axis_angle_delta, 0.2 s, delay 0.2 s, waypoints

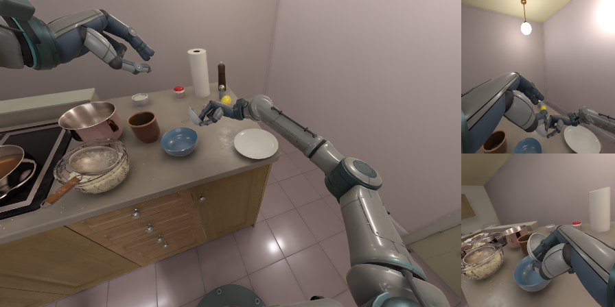R 662 38 159, -26 82 -50, 88 42 23, 0, tips 14 39 122, 23 55 121, 4 53 121, -8 29 64, -17 31 57. L 511 115 421, 32 -67 -67, -89 2 -45, 20, tips 16 -30 120, 23 -65 122, 6 -64 121, -9 -31 77, -18 -32 69. Camera 130 -9 534, 68 -8 -72, -12 -99 0

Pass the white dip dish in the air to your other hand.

right position: 0.0 -4.8 -0.6; rotation: -0.59 -0.73 0.35 17.0; gripper: 0.0; thumb: 0.1 1.9 -0.8; index: -0.1 -0.6 -0.2; middle: 0.1 -0.9 -0.5; ring: 0.0 -0.1 -0.1; little: 0.0 0.0 0.1
left position: 4.4 -2.4 -7.3; rotation: 0.72 -0.17 -0.67 17.2; gripper: 2.6; thumb: -0.1 0.3 0.2; index: 0.0 -0.4 0.1; middle: 0.0 -0.4 0.1; ring: 0.0 -0.1 0.1; little: 0.1 0.0 -0.1
